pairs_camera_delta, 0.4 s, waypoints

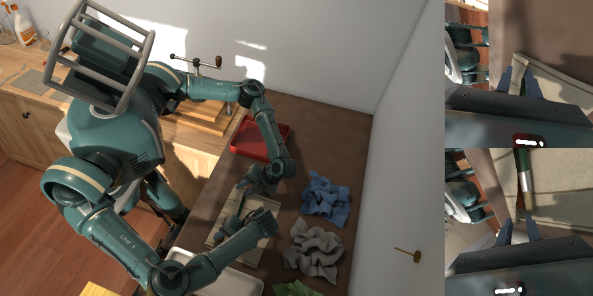R -2 287 1045, -55 40 73, 74 63 22, 28. L 76 145 1175, -54 40 74, 75 63 21, 28. Base. Camera 1017, 1 -66 -75

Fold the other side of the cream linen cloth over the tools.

R: position x=+2 y=+0 z=+0 grip=+8 | L: position x=+2 y=+0 z=-1 rotation rx=+0.0 ry=+0.0 rz=-0.1 grip=+8 | base forward=+0 left=+0 turn_left=+0.0
